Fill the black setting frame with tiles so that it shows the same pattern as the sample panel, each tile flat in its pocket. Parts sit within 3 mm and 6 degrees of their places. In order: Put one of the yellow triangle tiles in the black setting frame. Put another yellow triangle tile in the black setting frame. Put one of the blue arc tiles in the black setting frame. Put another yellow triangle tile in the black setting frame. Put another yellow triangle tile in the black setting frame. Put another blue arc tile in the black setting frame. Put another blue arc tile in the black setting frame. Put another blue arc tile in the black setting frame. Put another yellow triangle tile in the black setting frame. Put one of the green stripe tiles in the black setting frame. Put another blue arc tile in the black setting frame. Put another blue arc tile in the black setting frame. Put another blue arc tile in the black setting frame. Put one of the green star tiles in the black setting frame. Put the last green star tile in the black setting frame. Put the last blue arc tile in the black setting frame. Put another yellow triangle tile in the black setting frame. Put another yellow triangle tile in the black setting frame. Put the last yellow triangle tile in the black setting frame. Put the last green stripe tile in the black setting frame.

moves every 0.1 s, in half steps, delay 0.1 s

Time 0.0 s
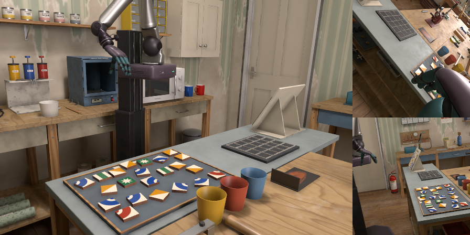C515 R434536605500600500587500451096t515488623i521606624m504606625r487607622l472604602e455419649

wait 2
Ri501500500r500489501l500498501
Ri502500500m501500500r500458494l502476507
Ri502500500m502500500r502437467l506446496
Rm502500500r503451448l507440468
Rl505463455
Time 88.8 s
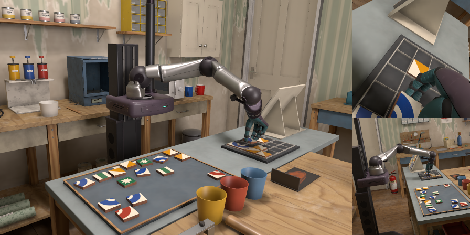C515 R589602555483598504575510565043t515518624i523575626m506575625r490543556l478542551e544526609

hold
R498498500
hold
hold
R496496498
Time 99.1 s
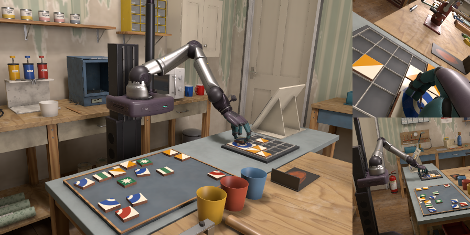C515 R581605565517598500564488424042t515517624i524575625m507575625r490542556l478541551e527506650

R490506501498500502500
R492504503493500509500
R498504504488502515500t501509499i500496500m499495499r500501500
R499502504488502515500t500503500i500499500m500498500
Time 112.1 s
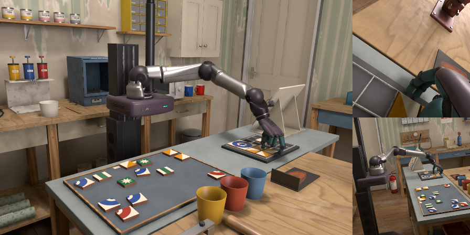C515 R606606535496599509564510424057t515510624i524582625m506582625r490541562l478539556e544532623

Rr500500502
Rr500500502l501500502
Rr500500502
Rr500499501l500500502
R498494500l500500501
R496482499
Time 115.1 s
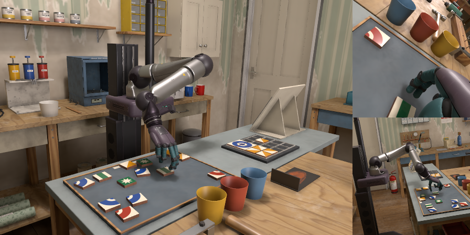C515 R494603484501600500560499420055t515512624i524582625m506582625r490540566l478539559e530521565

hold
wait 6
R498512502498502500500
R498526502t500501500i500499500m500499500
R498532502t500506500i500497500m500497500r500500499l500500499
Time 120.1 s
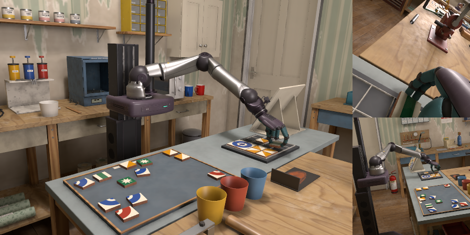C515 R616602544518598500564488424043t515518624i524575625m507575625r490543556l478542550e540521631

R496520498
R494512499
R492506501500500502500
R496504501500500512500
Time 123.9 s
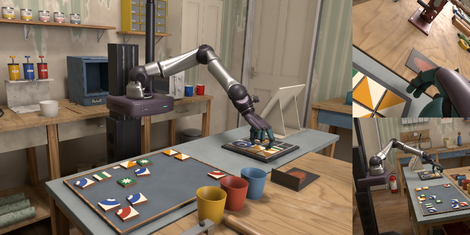C515 R589598524505600499565496424055t515511624i524581625m506582626r490541566l479539560e539511620

R348500396500500502500e495486413
R348498394e494494404
R348498394e491498398
R346498394500500502500e488504392
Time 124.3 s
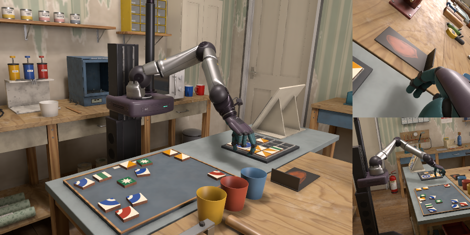C515 R566599508504600499565497424055t515511624i524581625m506582626r490541566l479539560e539508607

R348498396e482508387
R348500396e475512380
R348500394e467516377
R348498394500502502500e458518374
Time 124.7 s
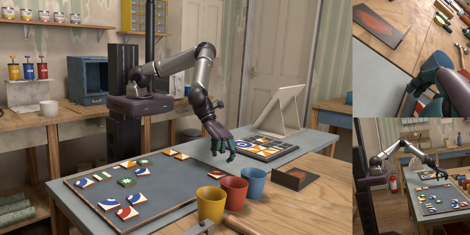C515 R543599491503600499565497424055t515511624i524581625m506582626r490541566l479539560e536509590

R346498394e450522373
R348498396e440522373
R348500396e430528372
R348500396e421532375
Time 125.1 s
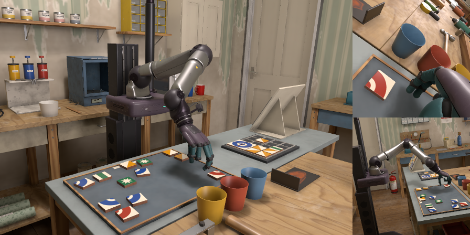C515 R520599474502600499564498423055t515511624i524581625m506582626r490541566l479539560e529511570

R348500396500500502500e411536378
R346500396e402540383
R348498396
R348498396
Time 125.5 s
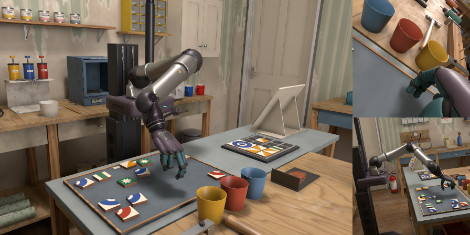C515 R496599457502600500564499424055t515511624i524581625m506582626r490541566l479539560e517516550

R348498396
R350502396
R352508398
R361516406500500502500
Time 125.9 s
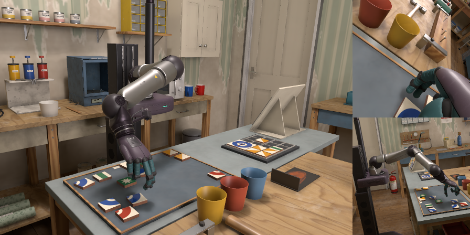C515 R473599440501600500564499424055t515511624i524581625m506582626r490541566l479539560e497523534

R390522427
R423526452
R461520475
hold
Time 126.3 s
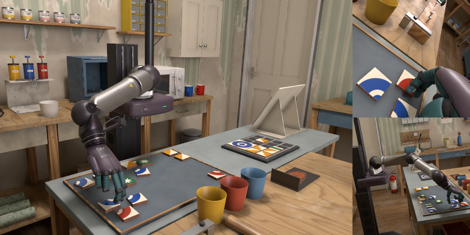C515 R456603428501600501565500424055t515511624i524581625m506582626r490541566l479539560e474532525

hold
hold
hold
hold
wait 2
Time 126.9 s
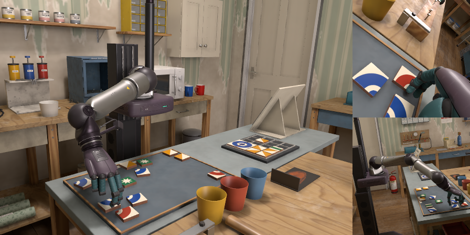C515 R455604427501600500564499424055t515511624i524581625m506582626r490541566l479539560e471534524

R501498504
R503498504
hold
hold
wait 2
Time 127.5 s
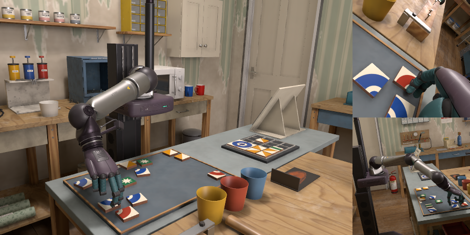C515 R456604427501600500564499424055t515511624i524581625m506582626r490541566l479539560e471534524

hold
Re490482501
Re482468502
Re471456502
Re466456502
Re463458503
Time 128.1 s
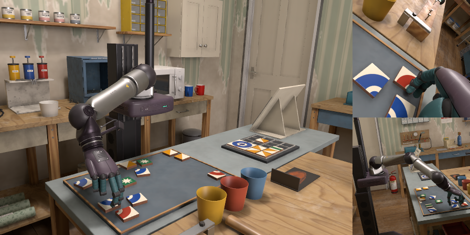C515 R456604427501600500564499423055t515511624i524581625m506582626r490541566l479539560e469530524

Re461462503
R500496502e459466505
Re455468506
Re455474504
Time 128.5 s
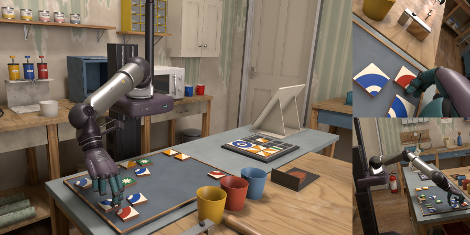C515 R456604427501600500564500424055t515511624i524581625m506582626r490541566l479539560e463524525

Re453476506
Re455480506
Re457484507
hold
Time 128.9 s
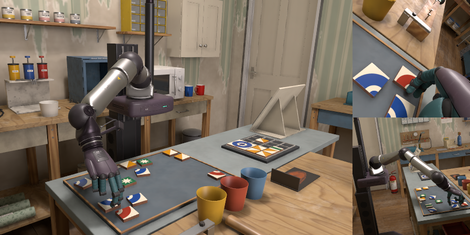C515 R456604427501600500564500424055t515511624i524581625m506582626r490541566l479539560e456520525

hold
hold
hold
hold
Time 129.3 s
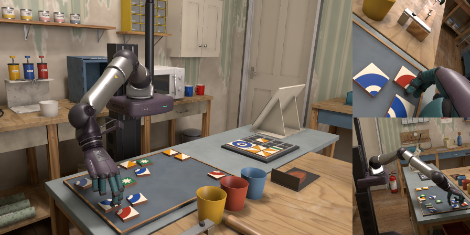C515 R456604427501600500564500424055t515511624i524581625m506582626r490541566l479539560e453519526

R499510504498502500500
R499522506t500502500i500499500m500499499
R499530506t500501500m500499500
R499528504t500505500i500495500m500495500
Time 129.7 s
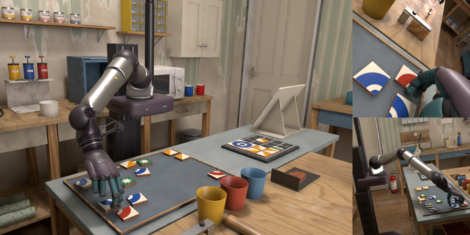C515 R455606428501600499564499423054t515512624i524581625m506581625r490541566l479539560e453519526

Rt500505500i500495500
R500508502t500505500i500495500m500495500
Rt500504500i500495500m500495500
Rt500501500i500499500m500499500
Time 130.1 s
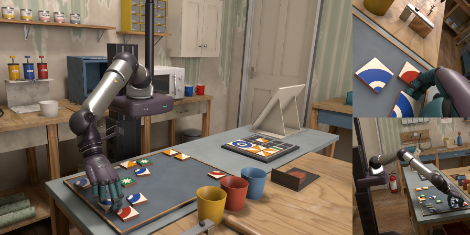C515 R455609427501600499564499423045t515516624i524576625m506576625r490541566l479539560e452521525

Rt500505499i500499499m500499499r500500499l500501499
Rt500510499i499497500m500497499r500500497l500500498
Rt500512499i499495500m500495499l501500497
R502498502r500500497l501500497
R502484502t501512498i500493499m500493499r500500497
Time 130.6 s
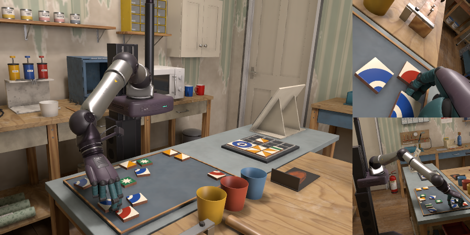C515 R455609428501600499564499423043t515517624i524575626m507576625r490541563l479539557e452521525

R505466505r500500497l500500498
R520448517t501512498r500500497l500500498e510448513
R542440534l500501498
R577448558500500498500r500501497l500501498
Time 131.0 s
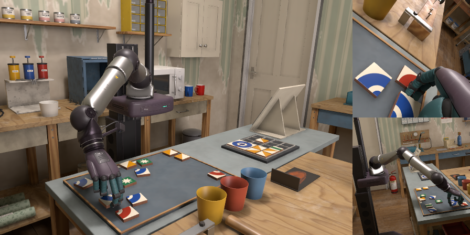C515 R457604428501600499564499423042t515517624i524575626m507575626r490541560l479539554e453518526

R609464580
R633480598501500496500e558396550
R642490605r499501498l500501499e554406551
R645496609501498496500
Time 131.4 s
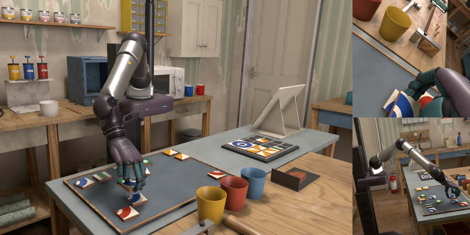C515 R473599440502600499564498423042t515517624i524575626m507575626r490542558l479540552e461502532

R647498612501498496500
R649498612r500501499l500501499
R649498612501500496500e542446548
R647498610501500496500e535454543
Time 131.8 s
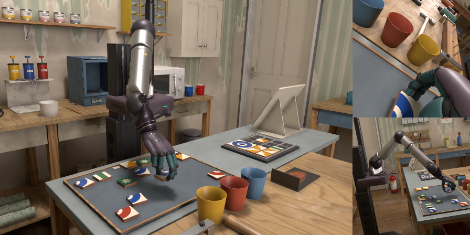C515 R496599457504600499564496423042t515517624i524575626m507575626r490543556l478542551e468490540

R647498610501498494500e527462538
R647498610e522472531
R644500607503498494500
R627498597
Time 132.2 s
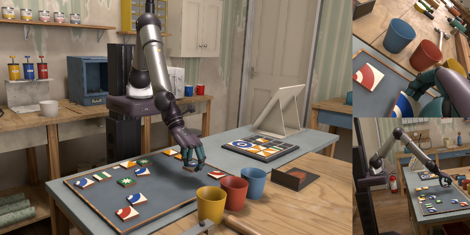C515 R519599474507600499564495424042t515517624i524575626m507575626r490543556l478542551e473483547

R608500584e465508487
R594500572501500496500e440522468
R593500574501500496500e439534458
R610498583501500494500
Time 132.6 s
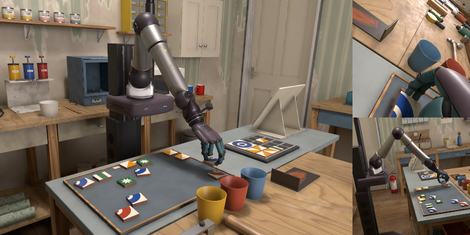C515 R537599487508600500564495423042t515517624i524575626m507575626r490543556l478542551e470483546

R631494593
R644494603499500494500
R648496608499498494500
R647496610499498494500
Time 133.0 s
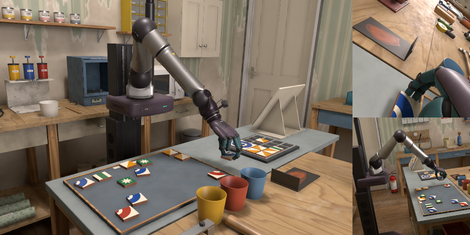C515 R557599501511599500564493424042t515517624i524575626m507575626r490543556l478542551e469488542

R645498609501500494500
R647498610501500494500
R647498610501500494500
R646498607
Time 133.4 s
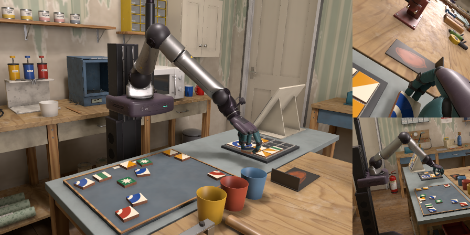C515 R580599518514599500564491424042t515517624i524575626m507575626r490543556l478542551e483493542

R645498609499500494500
R645498609
R645500609e613556545
R646504607501498496500
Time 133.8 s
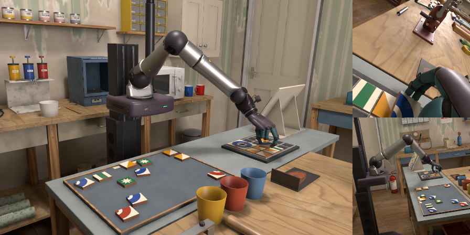C515 R603599535516599500564489424042t515517624i524575626m507575626r490543556l478542551e500499547

R629512595
R601516577501500496500
R566516553
R533510528
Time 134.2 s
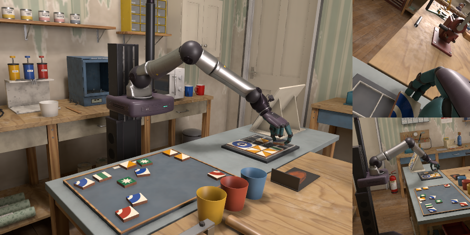C515 R623601550517598500564489424042t515517624i524575626m507575626r490543556l478542551e516508555

R513504512
Rt502513498
hold
hold
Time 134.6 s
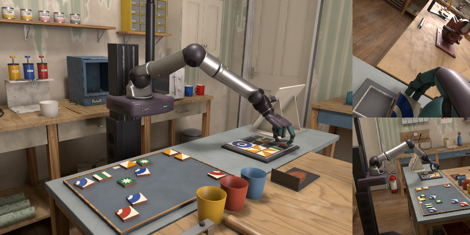C515 R626602552518598500564488424042t516517624i524575626m507575626r490543556l478542551e520511557

hold
hold
R496498499
R494496497
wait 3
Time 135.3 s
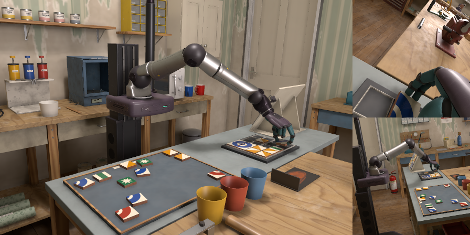C515 R626602552518598500564488424042t516517624i524575626m507575626r490543556l478542551e520511557

hold
R496510501500498500500
R494518503
R494522503498496502500
R494518501
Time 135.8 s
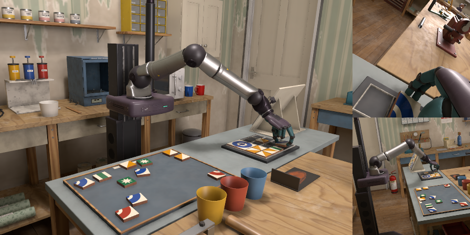C515 R625604552518598500564489424042t516517624i524575626m507575626r490543556l478542551e520511557

R494510501
R492506501500500502500
R496504501498500512500t500513498m499494498
R500504502499500522500t500509499i499495499m499495499
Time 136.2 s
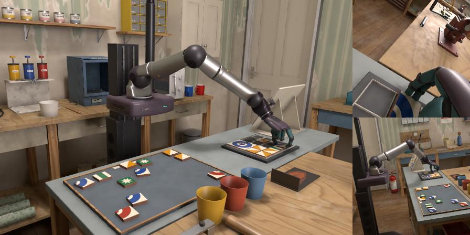C515 R625606552517599500565489425042t516517624i524575626m507575626r490543556l478542551e521512557

R502502502499500522500t500503500i500498500m500498500
Rt500499500i500501500m501501500
R498498500t500497500i500503500m501503500
Rt500495500i500505500m500505500
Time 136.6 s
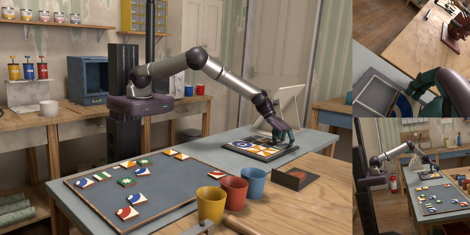C515 R625607552507600499566495425045t516516625i524576626m507576626r490543556l478542551e523514559

Rt499494500i500506500m499507500r500498504l500498504
Rt499497500m499504500r500499504l500499503
Rt499500500i500502500r500498507l501498506
Rl501500503
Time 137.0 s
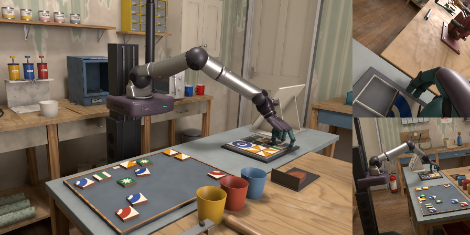C515 R625607552506600499566495425056t516511625i524582626m506582626r490541560l478540554e523514559

Rr500500503l500500503
Rr500500502l500500502
Rr500500502
hold
Rr500500501l501500501
Rr500500501
R498494502
R496480499l500499501
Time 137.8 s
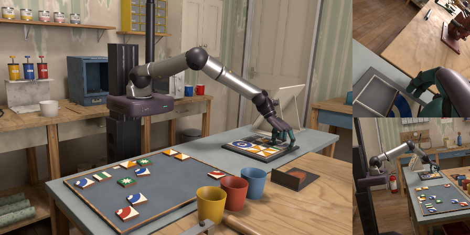C515 R625607552506600499566495425055t515512625i524582626m506582626r490540566l479540559e523514559

R491464495e487484492
R461454473e463466475
R426456446500502502500e437452458
R390468417e412440444
